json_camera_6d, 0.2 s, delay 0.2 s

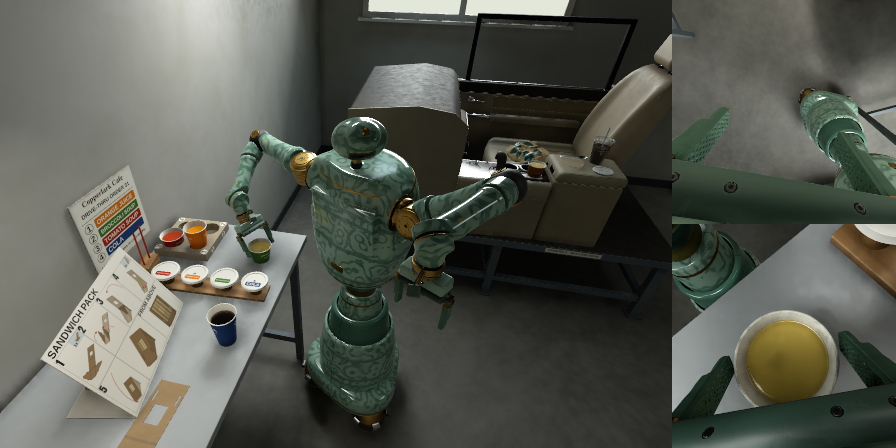R -304 92 1604, 39 89 25, -64 45 -62, 110. L 195 199 928, 0 81 58, -73 -40 55, 110. Base. Camera 1072, 1 -81 -58
{"right": {"position": [-0.304, 0.092, 1.604], "rotation": [0.666, -0.085, -0.741, -0.638, 0.450, -0.625], "gripper": 0.110}, "left": {"position": [0.195, 0.199, 0.928], "rotation": [-0.682, 0.425, -0.595, -0.731, -0.401, 0.552], "gripper": 0.110}, "base": [0.000, 0.000, 0.000]}

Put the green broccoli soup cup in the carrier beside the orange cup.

{"right": {"position": [-0.305, 0.092, 1.604], "rotation": [0.666, -0.091, -0.740, -0.638, 0.445, -0.629], "gripper": 0.085}, "left": {"position": [0.195, 0.199, 0.928], "rotation": [-0.682, 0.425, -0.595, -0.731, -0.401, 0.552], "gripper": 0.110}, "base": [0.000, 0.000, 0.000]}
